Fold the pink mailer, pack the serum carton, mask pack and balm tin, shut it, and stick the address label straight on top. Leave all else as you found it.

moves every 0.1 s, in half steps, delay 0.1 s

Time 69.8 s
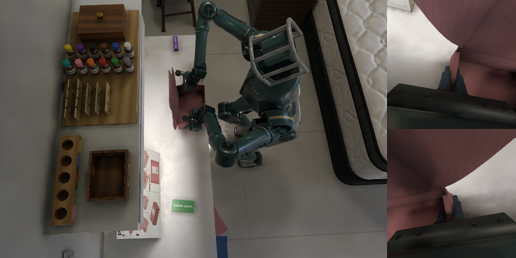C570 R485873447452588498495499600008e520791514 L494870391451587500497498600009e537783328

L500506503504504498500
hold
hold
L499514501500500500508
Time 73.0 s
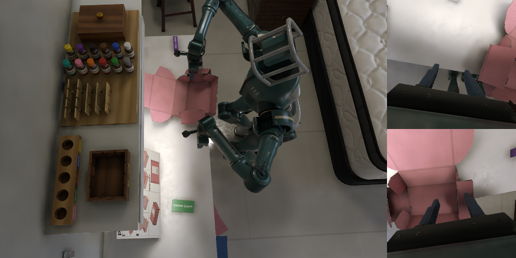C570 R500839456489599499494500600059e533778526 L512841362488599500496499600060e567783304

hold
L499500499
R499500499
hold
hold
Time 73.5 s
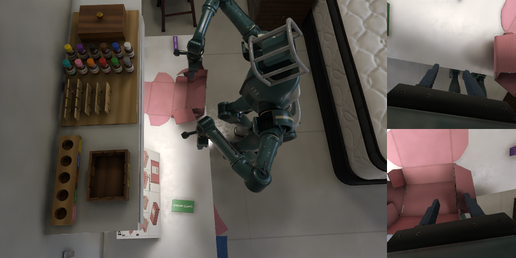C570 R501839457491600499494500600059e534778526 L512840360491600500497500600060e567783304

R500462500500502500500
R501426499500506500500
R508432497497518497500
R515462498495532493497e513480498
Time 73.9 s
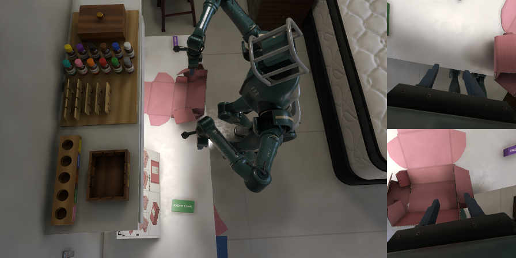C570 R501831457491600499495500600059e535776526 L512840360491600500496500600060e567783304

R520486496492542490500e513484501
R522494493491548492496
R522500493491550492500
R522502493490552491500
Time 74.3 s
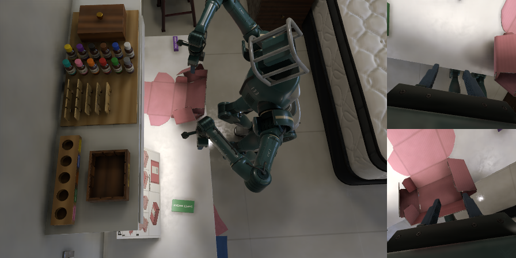C570 R505826455496600495528506596054e538772526 L512840360491600500496500600060e567783304

R522504493491552489500
R522504493491552489496e513494509
R524504492490552491500e517492510
R525504493490552491500
